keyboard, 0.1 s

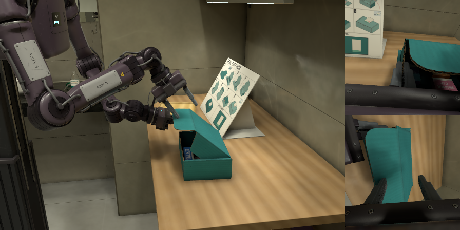R 34 349 1017, 56 83 4, 83 -56 4, 64. L 44 445 1121, 96 29 5, 6 -2 -100, 2. Base. Camera 556, -1 34 94, 100 3 0

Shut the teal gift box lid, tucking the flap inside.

R> d4 f8
